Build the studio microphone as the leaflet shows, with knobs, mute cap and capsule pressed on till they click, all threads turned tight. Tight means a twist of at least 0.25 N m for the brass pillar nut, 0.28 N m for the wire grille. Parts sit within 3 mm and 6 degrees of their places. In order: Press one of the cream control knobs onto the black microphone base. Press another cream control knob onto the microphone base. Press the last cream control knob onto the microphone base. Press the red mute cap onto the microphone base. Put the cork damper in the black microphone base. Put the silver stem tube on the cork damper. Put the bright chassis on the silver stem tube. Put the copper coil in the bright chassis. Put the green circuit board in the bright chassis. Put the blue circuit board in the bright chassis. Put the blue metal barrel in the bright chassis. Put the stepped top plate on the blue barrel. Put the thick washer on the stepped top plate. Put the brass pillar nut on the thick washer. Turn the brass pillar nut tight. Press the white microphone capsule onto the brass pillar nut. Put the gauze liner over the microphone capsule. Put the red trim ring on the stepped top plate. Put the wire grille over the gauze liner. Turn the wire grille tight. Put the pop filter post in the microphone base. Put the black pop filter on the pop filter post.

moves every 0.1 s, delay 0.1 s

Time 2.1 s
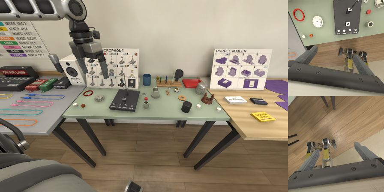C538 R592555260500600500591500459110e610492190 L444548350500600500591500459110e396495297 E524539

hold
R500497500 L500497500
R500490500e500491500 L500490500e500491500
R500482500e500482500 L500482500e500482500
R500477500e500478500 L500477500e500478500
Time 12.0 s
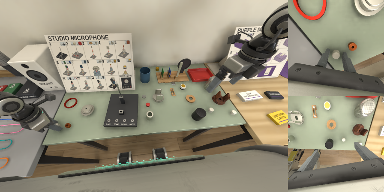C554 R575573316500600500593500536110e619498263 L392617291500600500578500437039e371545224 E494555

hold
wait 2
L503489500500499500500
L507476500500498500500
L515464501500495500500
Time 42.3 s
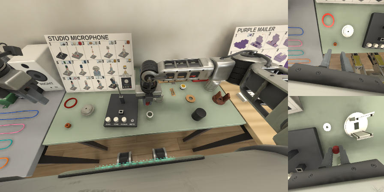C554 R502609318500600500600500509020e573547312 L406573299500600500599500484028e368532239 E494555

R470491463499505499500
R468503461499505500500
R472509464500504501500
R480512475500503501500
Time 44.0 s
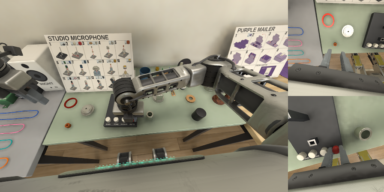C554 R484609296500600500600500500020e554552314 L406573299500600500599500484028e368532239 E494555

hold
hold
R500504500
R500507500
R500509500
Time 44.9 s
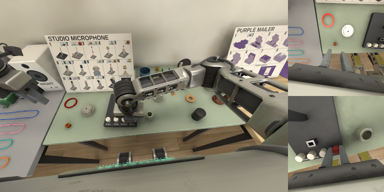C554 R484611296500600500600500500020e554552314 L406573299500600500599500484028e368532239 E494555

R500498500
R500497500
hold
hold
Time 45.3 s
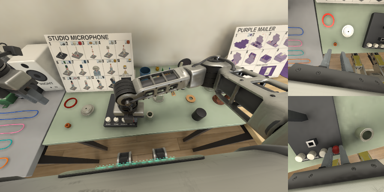C554 R484611296500600499600500499020e554552314 L406573299500600500599500484028e368532239 E494555

hold
R500497500500500500510
R500497500500500500508
hold
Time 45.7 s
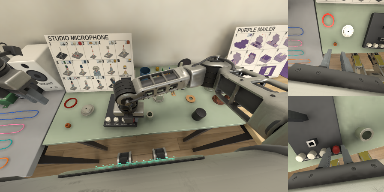C554 R484610296500600500600500500031e554552314 L406573299500600500599500484028e368532239 E494555

hold
R500499500
R500489500
R502478501501501500500
R512473505503505499500
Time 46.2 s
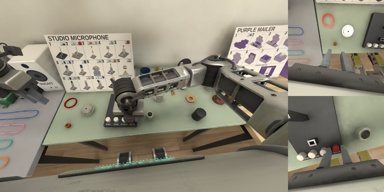C554 R484608296500600499600500500028e554551314 L406573299500600500599500484028e368532239 E494555

R524474511504510497500
R538483518507516494500e526489501
R549493523511521492500
R555498525512523491500e536482498
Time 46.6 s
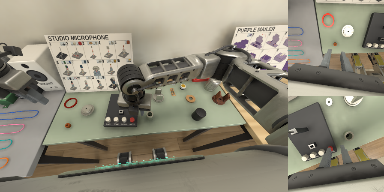C554 R491598299503600504599497489028e561545315 L406573299500600500599500484028e368532239 E494555

R558500525511523492540e538479495
R558500525511522492540e539482492
R558500525511522492539e535480490
R558501525511523491500e532482489
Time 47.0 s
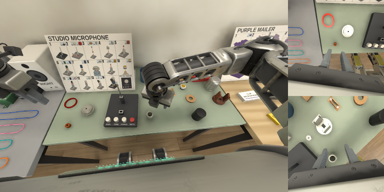C554 R516597310519597518589491455052e578538313 L406573299500600500599500484028e368532239 E494555

R557505524511523491500
R556511524511522492500
R555516523511520492500
R553520521510520492500
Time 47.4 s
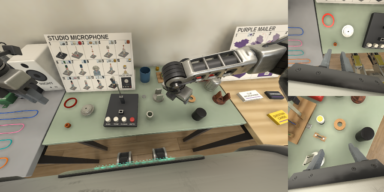C554 R541598321538589524567491426076e592533307 L406572299500600500599500484028e368532239 E494555

R549521519510519493500
R538518515508514495500
R526512511505509496500
R513506505503505498500
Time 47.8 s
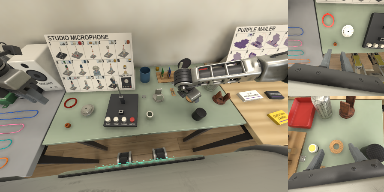C554 R565608330555580523540499408076e599536301 L406572299500600500599500484028e368532239 E494555

R504502502
R500500500500500500500
hold
R499501500
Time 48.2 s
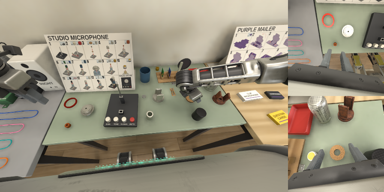C554 R568609332558579522536500407076e600537301 L406572299500600500599500484028e368532239 E494555

R499507501
R499513500
R499515500
R500513500
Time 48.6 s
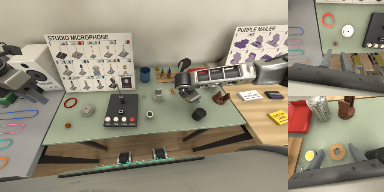C554 R568613332557579522536500407076e599538301 L406573299500600500599500484028e368532239 E494555

R500507500
hold
hold
R500500500500500500460
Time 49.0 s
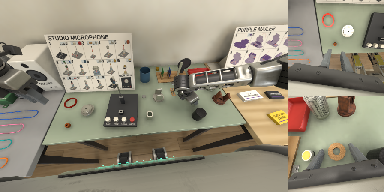C554 R568616332558579522536500407076e598540301 L406572299500600500599500484028e368532239 E494555

R500500500500500500460
R500500500500500500460
R500500500500500500490
R500500500500500500490
R500500500500500500490
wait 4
R498487500500499500500
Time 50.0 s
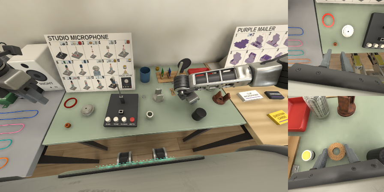C554 R568616332558579522536500407052e598540301 L406573299500600500599500484028e368532239 E494555

R496473500500498500500
R492458500500496500500
R489448499500495500500
R488443499500494500500e500464503
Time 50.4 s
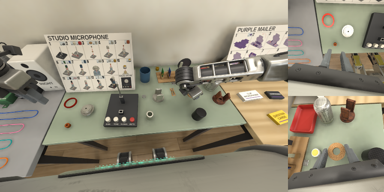C554 R566605332556579524539500408052e600535301 L406573299500600500599500484028e368532239 E494555

R488442500500494500500e495449504
R487442500499494499500e490443503
R484443499499493499500e489445499
R475448498500491500500e482451499
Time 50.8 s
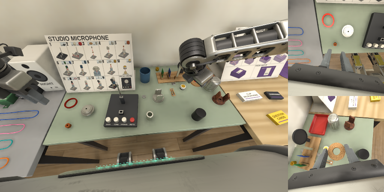C554 R560577332554579530549500413052e599516302 L406573299500600500599500484028e368532239 E494555

R464457497500488500500e474456502
R452472496500483500500e464464507
R443486496500480500500e458476512
R439496495500479500500
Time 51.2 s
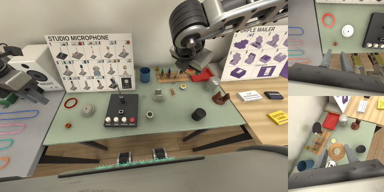C554 R545562330547579539564500423052e588497303 L406573299500600500599500484028e368532239 E494555

R439500495500479500500
R439500494500480501500
R438500494500480501500
R437501494500480500500
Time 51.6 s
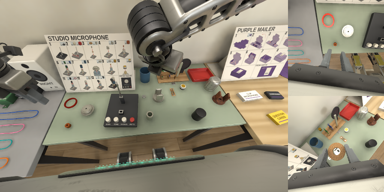C554 R515560328531579553586500449052e567493309 L406573299500600500599500484028e368532239 E494555

R438500494500479500500
R438500494500479501500e460500500
R439501494500480501500e461501498
R441503494500480501500
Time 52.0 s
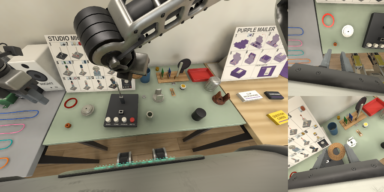C554 R491561325516579559597499474052e548494311 L406573299500600500599500484028e368532239 E494555

R448507494500482501500
R469514497500489501500
R489519499500495500500
R499514501
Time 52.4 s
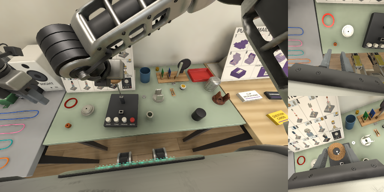C554 R470564322502579561600500498052e534497310 L406573299500600500599500484028e368532239 E494555

R500505501
hold
hold
R501508501
R501518501500500501500
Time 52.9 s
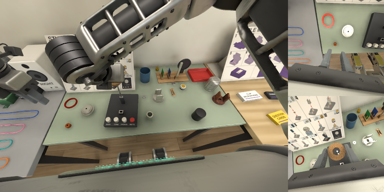C554 R470568323501579561600500500052e533499310 L406573299500600500599500484028e368532239 E494555

R501528500
R501535500
R500538500
R499538500
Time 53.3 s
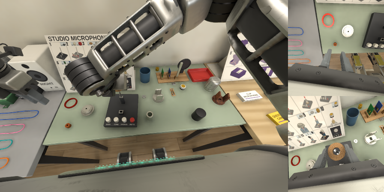C554 R470579323500579561600500500052e531505312 L406573299500600500599500484028e368532239 E494555

R500532500
R500523499
R500512500
R500504500
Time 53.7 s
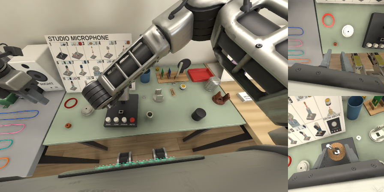C554 R470592323500579561600500500052e528513313 L406573299500600500599500484028e368532239 E494555

hold
hold
R500501499
R500504499
R500506499
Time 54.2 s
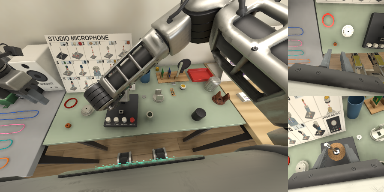C554 R470594323500579561600500500052e527514313 L406573299500600500599500484028e368532239 E494555

R500507500
hold
hold
hold
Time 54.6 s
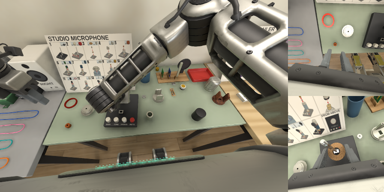C554 R470596323500579561600500500052e527515313 L406573299500600500599500484028e368532239 E494555

R500510500
R500521500e497519501
R500527500e498530502
R500527500e498529501
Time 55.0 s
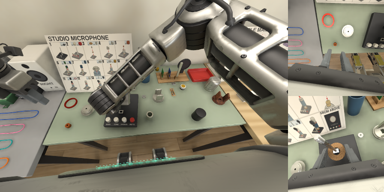C554 R470601323500579561600500500052e526519313 L406573299500600500599500484028e368532239 E494555

R500521500e500520500
R500514500e501516500
R500507500
hold
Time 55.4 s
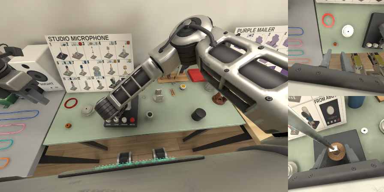C554 R470611323500579561600500500052e526529313 L406574299500600500599500484028e368532239 E494555

hold
hold
R501501500500500499510
hold
hold
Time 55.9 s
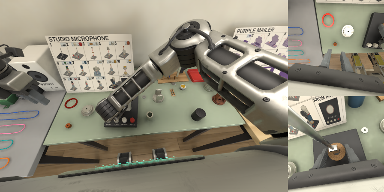C554 R470611323500579562600500500053e526530313 L406574299500600500599500484028e368532239 E494555

hold
R500496497
R500487490
R500479485
R500476483
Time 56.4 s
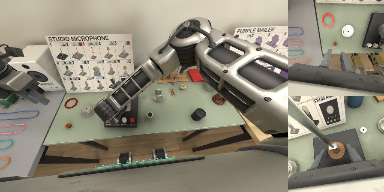C554 R470609321500579562600500500062e526528313 L406574299500600500599500484028e368532239 E494555

R500469486
R500459492498499500500
R510456498496498500500 L507502501501500500500
R528460501494497499500 L519506504503500500500
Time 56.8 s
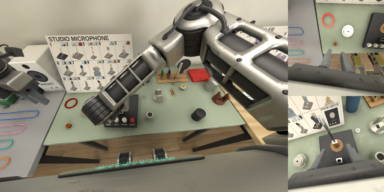C554 R470595315500579561600500501062e527520313 L406574299500600500599500484028e368532239 E494555

R544471502492496498500 L534510507506500499500
R553484502490495498500 L547514509509500499500
R557492501489495498500 L555517511511500498500
R559496501490495497500 L558517512511500498500
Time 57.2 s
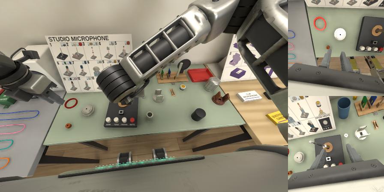C554 R487582315498586551600498507062e549510316 L419578302501600509599500484028e370538246 E494555

R560497501490494497500 L558517511511500498528
R560496501489494498500 L558517510511500498500e527531542
R560495501489495498500 L558517508511500498500e532530541
R559495501490495497500 L557517506511500498500
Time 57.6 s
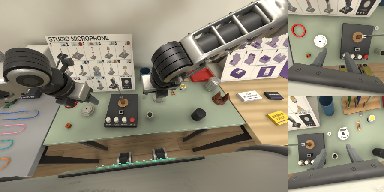C554 R513579316497593537599497516062e582508310 L445585306504597525599500484056e380551264 E494555

R559496501490495497500 L557517502511500498500
R559496501490495498500 L558517498511500498500
R560495501490495498500 L558517496511500498500
R560495501489495497500 L557517495511500498500
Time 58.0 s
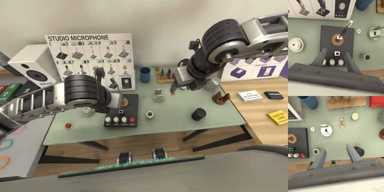C554 R538576316497597522597498524062e610512289 L470593308506591541599500485056e399565279 E494555

R559495502489495497500 L556517494511500498500e552521514
R558495502490495497500 L555516494511501498500e551516511
R551496501492495497500 L548514495509501498500e545513506
R538497500494496498500 L536511496507500499500e534509502
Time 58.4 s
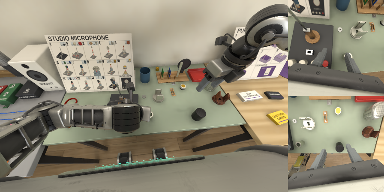C554 R564574316498600507595500532062e623520269 L495600305508583555599500484056e422575285 E494555

R523498501496498498500 L521507498504500499500
R510499501 L508503499
hold
hold
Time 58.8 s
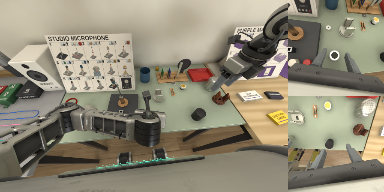C554 R575573316500600500593500536062e625522264 L506604304509579561599500485056e432577286 E494555

L500508501
L499516501
L499519500
L499517500501500500500
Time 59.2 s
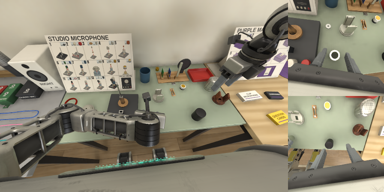C554 R575573316500600500593500536062e625522264 L505607304509579560599500484056e431578284 E494555

L500511500
hold
hold
L500500500500500500460
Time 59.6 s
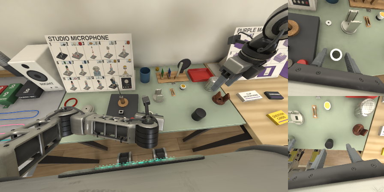C554 R575573316500600500593500536062e624522264 L505612304509579561599500484056e430580283 E494555

L500500500500500500460
L500500500500500500460
L500500500500500500490
L500500500500500500490
L500500500500500500490
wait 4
L498487501500499500500
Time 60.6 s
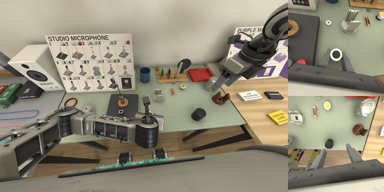C554 R575573316500600500593500536062e624522264 L505612304509579561599500484032e430580283 E494555

L495473502500498500500e503493509
L492460504500495500500e506489512
L490453505500493500500e510482518
L492458505500494500500e507461532
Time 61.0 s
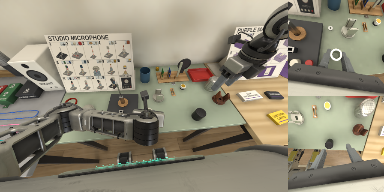C554 R575573316500600500593500536062e625522264 L503601305507579561599500488032e431577286 E494555

L493468504500495500500e503447537
L493473504500495500500e502448530
L493474503499496500500e501453522
L492465504499495500500e501447519
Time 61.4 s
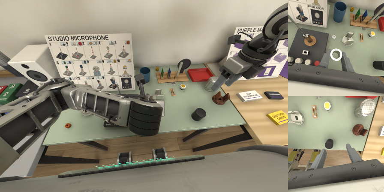C554 R575573316500600500593500536062e624522264 L500586307502578562600500496032e433558299 E494555

L489452506500493500500e501435516
L483448509500490501500e492434511
Re501501500 L475451513500488501500e483438501
L464463519500483500500e473445493
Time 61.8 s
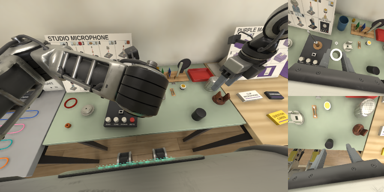C554 R575573316500600500593500536062e624522264 L495567309496579562600500507032e432532306 E494555

L454479523500476500500e466454488
L452494523500475500500e466464485
L457502521500479500500e473470484
L472511514500486500500e485477488
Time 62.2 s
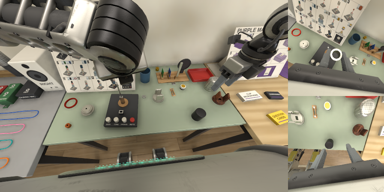C554 R575573316500600500593500536062e625522264 L477557318477579557593500537032e419511301 E494555

L488518506500493500500e498487495
L498515501e503495500
L501506500
hold
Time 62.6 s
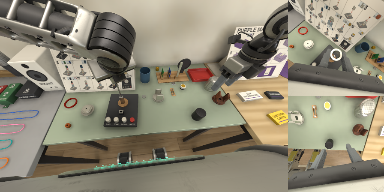C554 R575573316500600500593500536062e624522264 L469562322469579554587500550032e415505298 E494555

hold
L499508500e502497499
L499518500e504496500
L500527500e506505504
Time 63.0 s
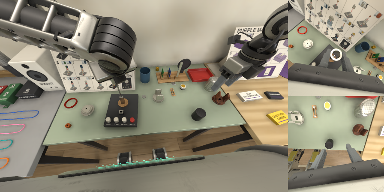C554 R575573316500600500593500536062e625522264 L469564322469579554587500550032e416504298 E494555

L500534500e506515507
L500539500e507521508
L500539500
L501532499
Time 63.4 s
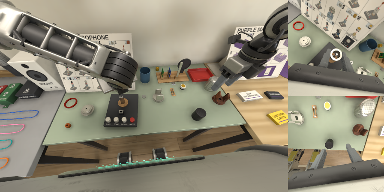C554 R575573316500600500593500536062e625522264 L469578322469578554587500550032e419509301 E494555

L500523500
L500512500
hold
hold
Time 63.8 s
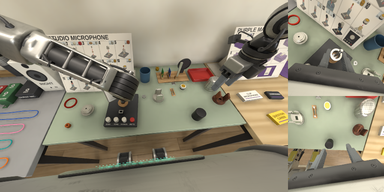C554 R575573316500600500593500536062e625522264 L469589322469578554587500550032e420516303 E494555

hold
L500502500
L500504500
L500506500
